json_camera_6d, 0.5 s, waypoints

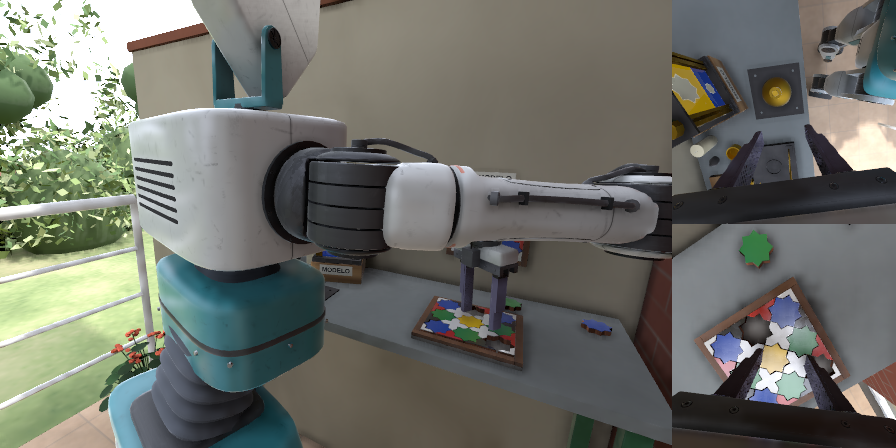R 317 199 706, 6 97 25, 35 21 -91, 71. L -153 5 873, -2 98 22, -48 19 -86, 70. Base. Camera 390, 2 -98 -22
{"right": {"position": [0.317, 0.199, 0.706], "rotation": [0.936, -0.136, 0.323, 0.346, 0.214, -0.913], "gripper": 0.071}, "left": {"position": [-0.153, 0.005, 0.873], "rotation": [0.876, 0.120, -0.467, -0.482, 0.185, -0.856], "gripper": 0.070}, "base": [0.000, 0.000, 0.000]}

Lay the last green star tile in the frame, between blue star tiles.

{"right": {"position": [0.452, 0.176, 0.830], "rotation": [0.787, -0.419, 0.453, 0.565, 0.193, -0.802], "gripper": 0.071}, "left": {"position": [-0.153, 0.005, 0.873], "rotation": [0.876, 0.121, -0.467, -0.482, 0.183, -0.857], "gripper": 0.070}, "base": [0.000, 0.000, 0.000]}
